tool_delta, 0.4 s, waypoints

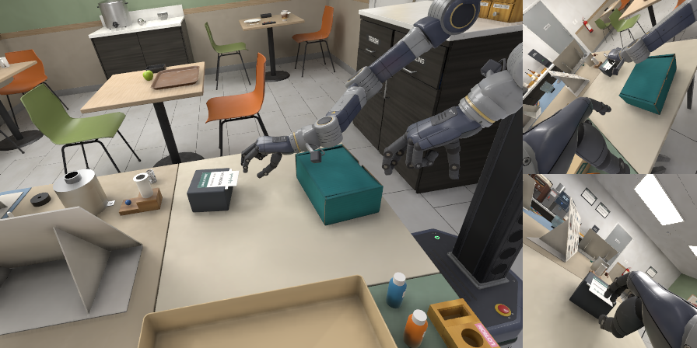R -74 489 730, -60 80 2, -80 -60 1, 30, tips 15 24 124, 24 69 125, 6 70 125, -10 40 66, -22 39 59. L 274 362 492, 0 100 0, 94 0 -34, 96, tips 15 10 123, 24 -102 126, 7 -105 125, -10 -40 66, -21 -39 60. Base. Camera 1363, -6 57 82, 99 11 0

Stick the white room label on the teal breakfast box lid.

R503540545498499502499t500500499i501500501m500500500r500500500l500500500 L500500500500500500500t500500501i500498499m500500500r500500500l500500500 B500500500
